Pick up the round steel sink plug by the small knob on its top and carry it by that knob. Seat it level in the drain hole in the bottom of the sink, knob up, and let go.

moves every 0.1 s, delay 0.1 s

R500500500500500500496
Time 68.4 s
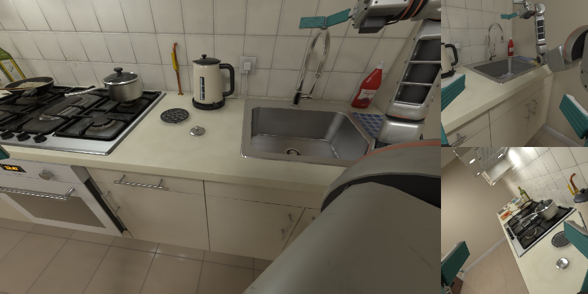C539 R546497377407507537536542583144e611575334 L427542284584507554552518417144e381608204

R497504501500500499500
R493509502500500497486
R484520505500500494500
R475532507499501490489
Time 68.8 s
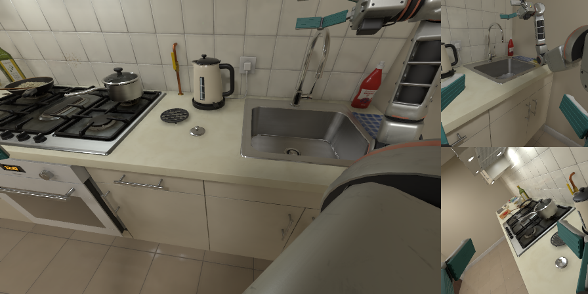C539 R544499377407509537537542583130e611575334 L427542284584507554552518417144e381608204

R467544510499501487500
R461551511499502485488
R459554512499501484500
R458555512499501484489e502501498
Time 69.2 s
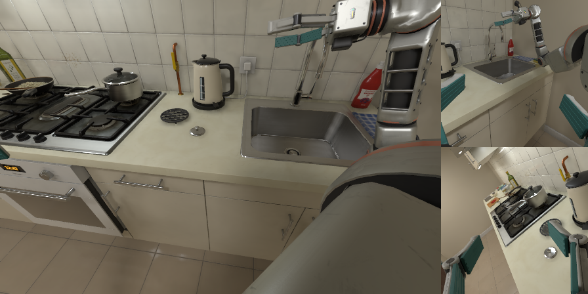C539 R533514381410523538544537582106e611577332 L427542284584507554552518417144e381608204

R458555512499501484500e502497500
R458556512499502484488e501493503
R458556512499502483500e502487505
R458556512499502483489
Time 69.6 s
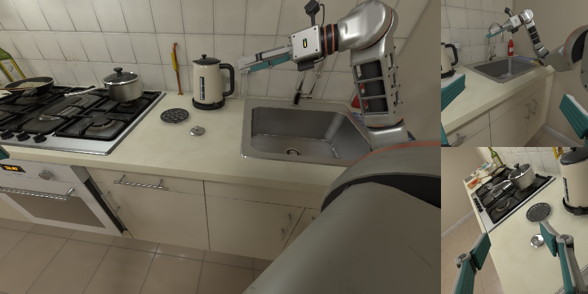C539 R519532385417540539551529581083e612576332 L427542284584507554552518417144e381608204

R458555512500501483500
R459555512499501484489
R459555513499501484500e482486521
R459555514499502484490e470493525
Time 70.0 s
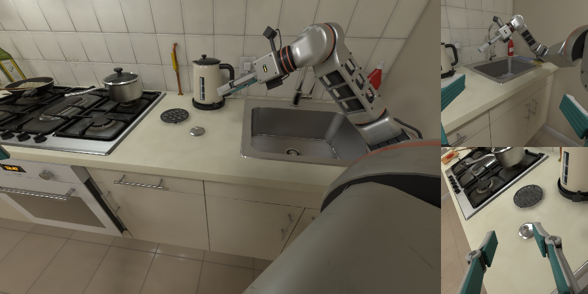C539 R505552389427556539557519580060e612570336 L427542284584507554552518417144e381608204

R459555515500502484500e461502526
R460555516500502484500e455506525
R462552517500501485500
R466548517499501486500
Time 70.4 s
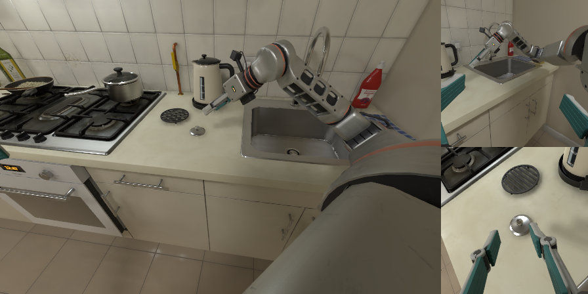C539 R491570394440569540561508579050e601569344 L427542284584507554552518417144e381608204

R472539516500501488500
R481529512500501491500
R489517508
R495508504500501498500
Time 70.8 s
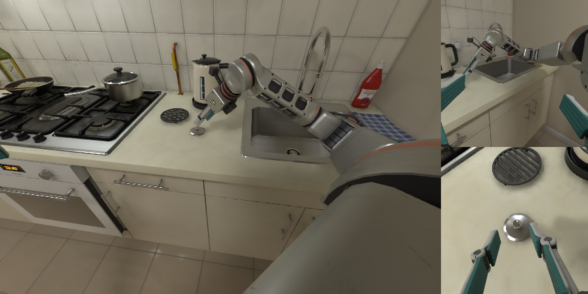C539 R482583399450577539562501578050e588571349 L427542284584507554552518417144e381608204

hold
hold
R499500500
R497503502
R495508505500500500495
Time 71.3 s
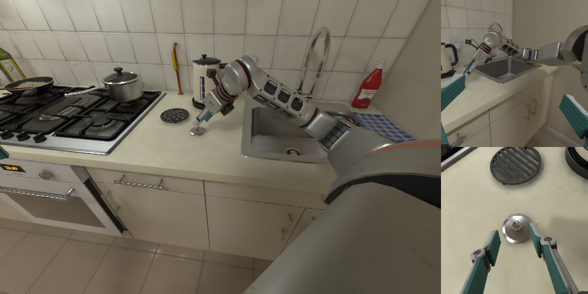C539 R482584400451578540563500578050e586571350 L427542284584507554552518417144e381608204

R491515509
R489520512500500499493
R488520512e490506501
R489517511e493501501
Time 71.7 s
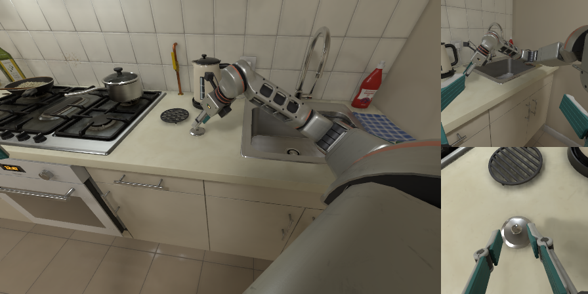C539 R479588402451578539563500578043e583573350 L427542284584507554552518417144e381608204

R492512508e496499501
R495509505e498500500
hold
R498503501
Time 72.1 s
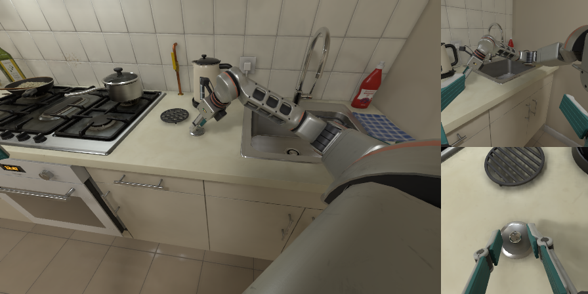C539 R476594406452578540563500578043e581573351 L427542284584507554552518417144e381608204

hold
hold
hold
R500500500500500500460
R500500500500500500460
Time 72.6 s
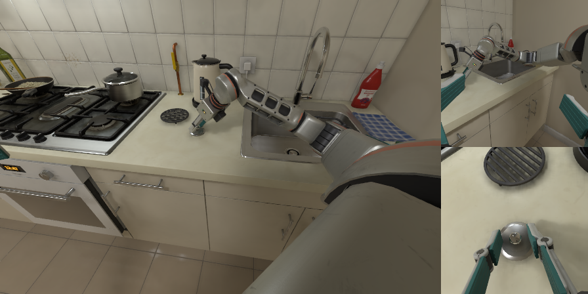C539 R475594406452578540563500578043e580573351 L427542284584507554552518417144e381608204

R500500500500500500460
R500500500500500500460
hold
hold
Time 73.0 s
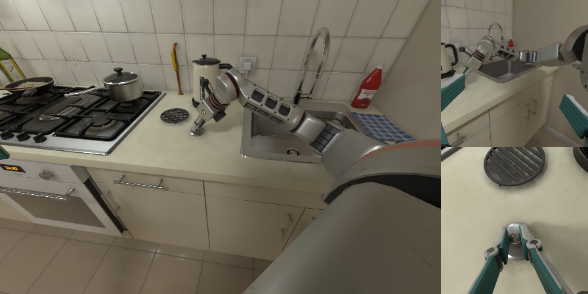C539 R475594406452578540563500578018e580573351 L427542284584507554552518417144e381608204

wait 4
R502494501500502500500
R505487501500505500500
R514475503500509500500
R525469505500513500500e515474505
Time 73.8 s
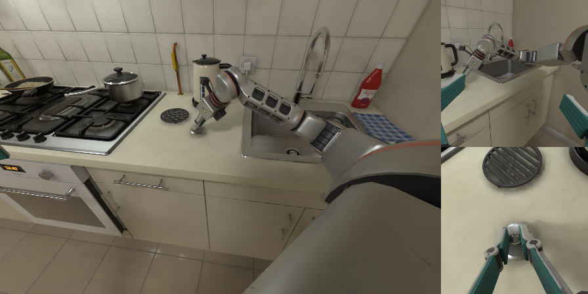C539 R476592406453578541565500576018e580573351 L427542284584507554552518417144e381608203

R540469508500518500500e526471501
R552475509500520500500
R560484511500522500500
R564492512500522500500
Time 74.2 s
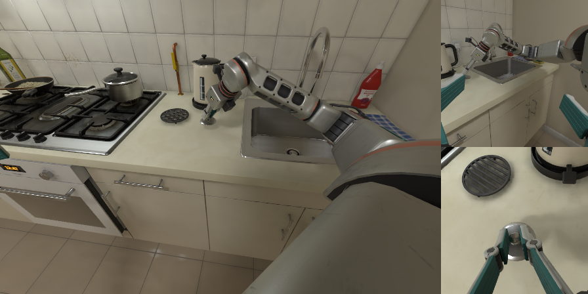C539 R490582409462578550579500561018e587565352 L427542284584507554552518417144e381608204

R565497512500522500500
R565498512500522500500
R566499511500522499500
R566500512500523499500
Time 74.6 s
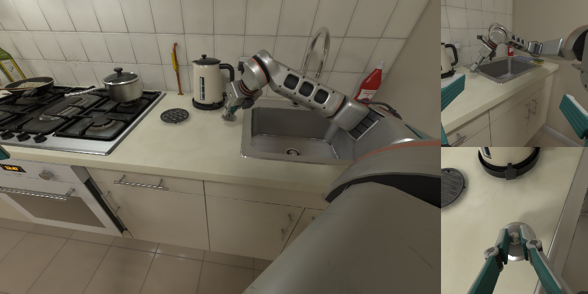C539 R512581412475577558592500539018e601559347 L427542284584507554552518417144e381608204

R565500512500523499500
R565501511499522500500
R561499510500521500500
R555500509500519500500
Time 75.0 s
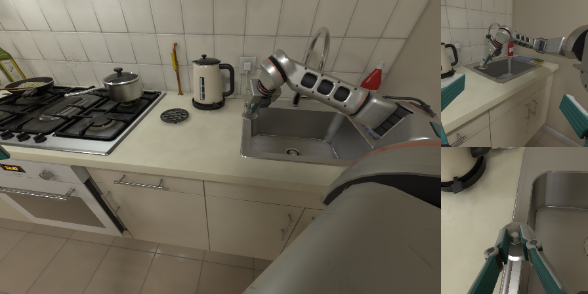C539 R534581416491578562599500513018e612553341 L427542284584507554552518417144e381608203

R542500507500515499500
R530500505500510499500
R517500503
R507500501500502500500
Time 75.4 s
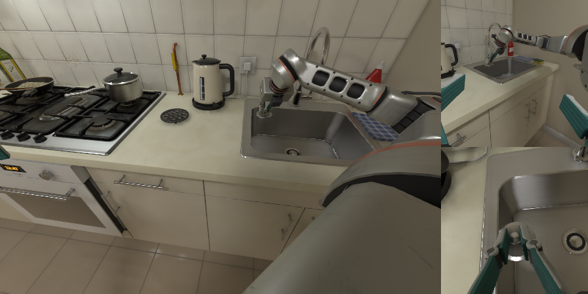C539 R548581418502578563600500497018e618548336 L427542284584507554552518417144e381608203

R502500500500501500500
hold
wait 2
R504504500
R510509500500501500500
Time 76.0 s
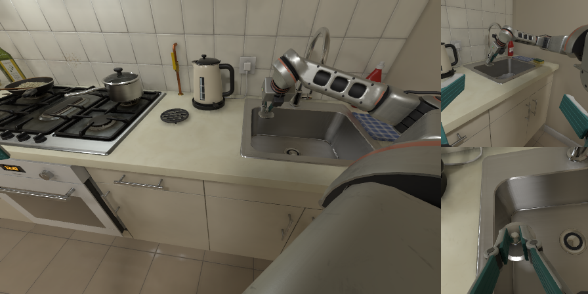C539 R549581418503578563600500495018e619548335 L427542284584507554552518417144e381608204

R521518500500503500500
R531527500500504501500
R540535500500505500500
R546540500500505500500
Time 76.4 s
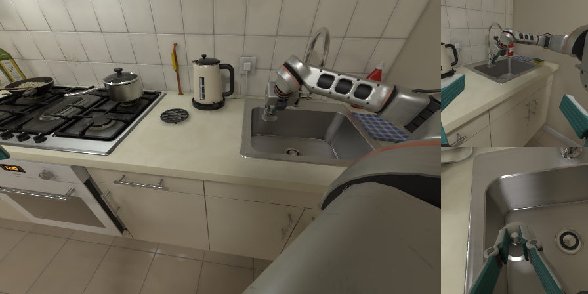C539 R555586418505577563600500493018e622544332 L427542284584507554552518417144e381608203

R547543500500506500500
R547545499499506500500
R545548499499506501500
R542550499499505500500
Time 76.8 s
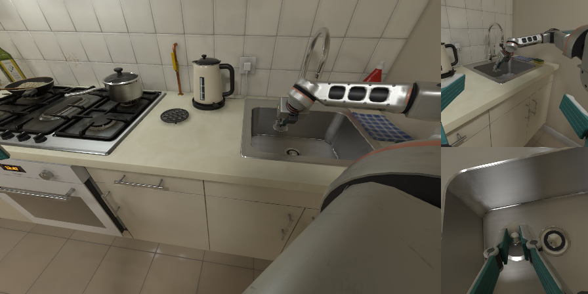C539 R570600418509577563599500486018e628534325 L427542284584507554552518417144e381608204

R539551499500504500500
R535551500
R530549500
R525545499
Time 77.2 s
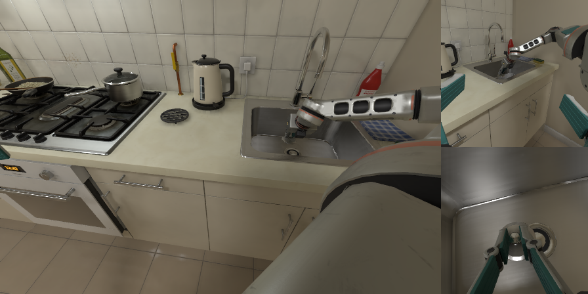C539 R584618418512578562598500481018e630531323 L427542284584507554552518417144e381608203

R519538499
R514531499
R509522500
R506515500
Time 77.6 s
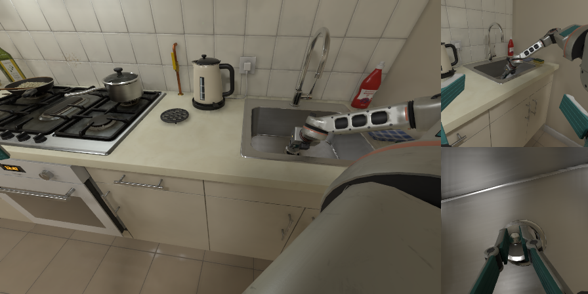C539 R591631418512578562598500481018e629534324 L427542284584507554552518417144e381608203

R503508500
hold
hold
hold
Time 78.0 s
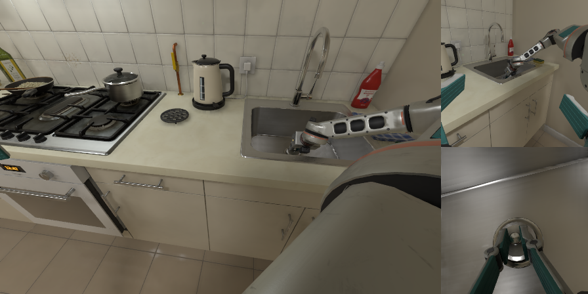C539 R593635418512578562598500481018e629536324 L427542284584507554552518417144e381608203

hold
R501502500
R501504500
R501506500
R500507500
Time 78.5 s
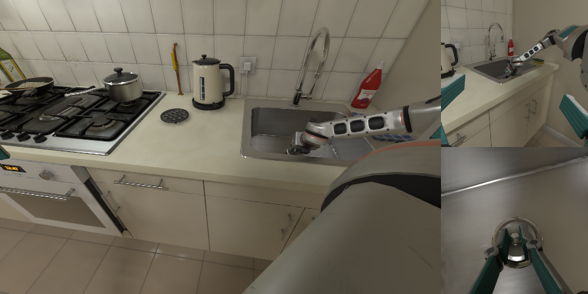C539 R593636418512578562598500481018e629536324 L427542284584507554552518417144e381608204

R500506500
R500500500
hold
hold
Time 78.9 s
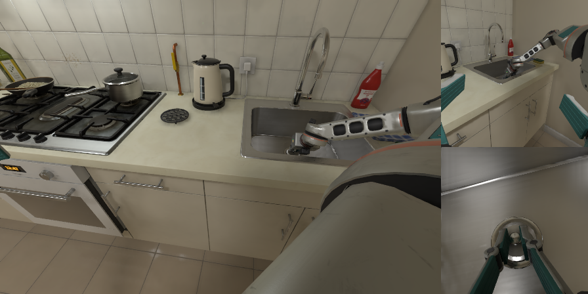C539 R593637418512578562598500481018e629537325 L427542284584507554552518417144e381608204

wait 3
R500500500500500500525
hold
hold
R499500500
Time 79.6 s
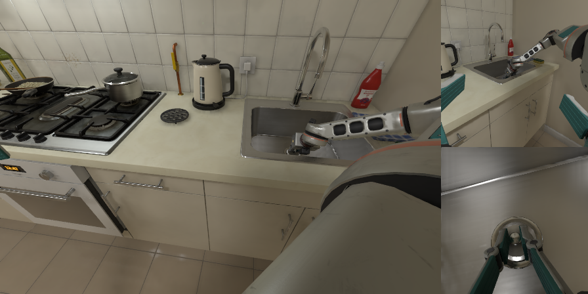C539 R593637418512578562598500481024e629537325 L427542284584507554552518417144e381608203

hold
hold
hold
R500495499
R500489499500500500503
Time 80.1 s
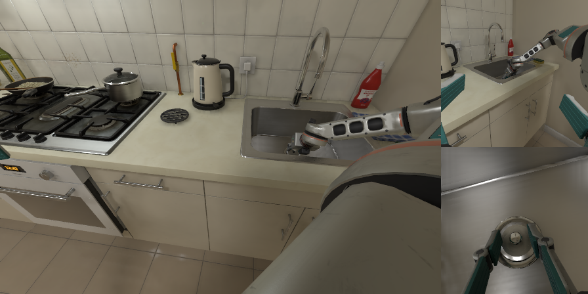C539 R593637418512578562598500481044e629537325 L427542284584507554552518417144e381608203

R500477498
R500466498500500500506
R499454496
R499446494500500500503
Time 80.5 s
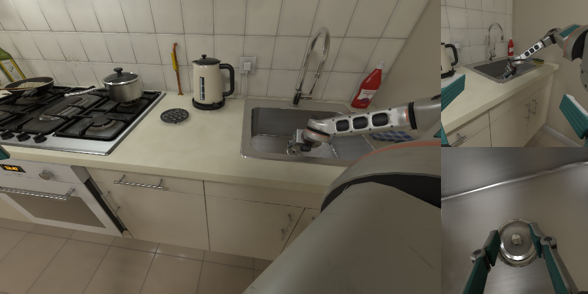C539 R593631417512578562598500481049e630533323 L427542284584507554552518417144e381608203

R498442488
R497441484501500500504
R496443479503500500500
R495445475505500499500
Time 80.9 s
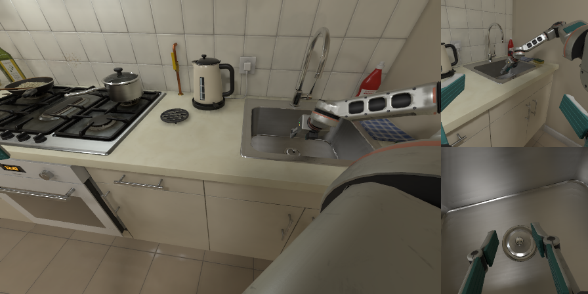C539 R592612414512577562598500481056e632520317 L427542284584507554552518417144e381608203

R495450472506500499500
R495457472506500499503
R496467477
R497478484503500499500
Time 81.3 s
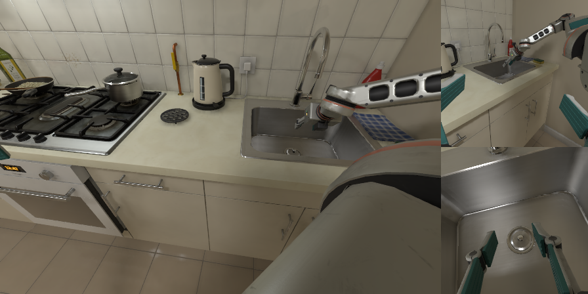C539 R590594405513573567598500481059e633508306 L427542284584507554552518417144e381608204

R498488491
R500495496
hold
hold
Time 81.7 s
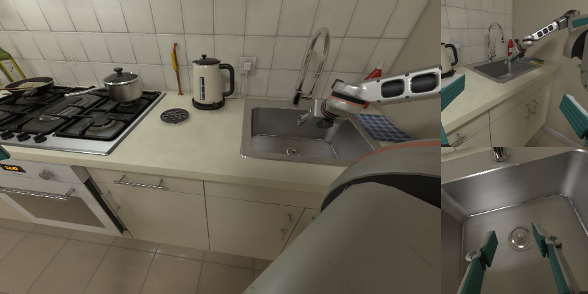C539 R590588401513571569598500481059e634504302 L427542284584507554552518417144e381608204

hold
hold
hold
hold
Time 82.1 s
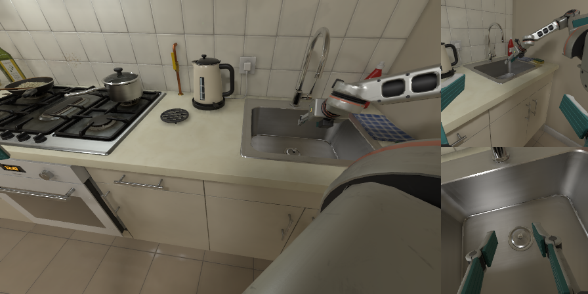C539 R590588401513571569598500481059e634504301 L427542284584507554552518417144e381608203

hold
hold
hold
hold
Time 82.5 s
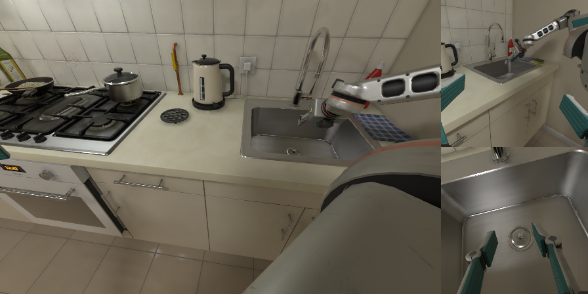C539 R590588401513571569598500481059e634504301 L427542284584507554552518417144e381608203

done
